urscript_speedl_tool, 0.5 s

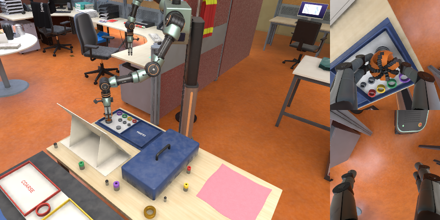R -293 739 2123, 0 100 0, 5 0 -100, 126, tips 0 -75 146, 12 74 147, -12 74 147. L -351 906 1295, 0 100 0, -26 0 96, 47, tips 0 32 145, 12 -32 146, -12 -32 146. Base. Camera 966, 2 55 84, 100 -4 0

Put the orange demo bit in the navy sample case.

speedl(in_tool([-0.001, 0.000, 0.000, 0.00, 0.00, 0.00]), a=5) # right
rq_move(0) # right
set_thumb([0.000, 0.000, 0.000]) # right
set_index([0.000, 0.000, 0.000]) # right
set_middle([0.000, 0.000, 0.000]) # right
speedl(in_tool([-0.004, -0.008, -0.004, 0.00, 0.00, 0.00]), a=5) # left
rq_move(190) # left
set_thumb([0.000, 0.000, 0.000]) # left
set_index([0.000, 0.000, 0.000]) # left
set_middle([0.000, 0.000, 0.000]) # left
set_base([0.000, 0.000, 0.000])
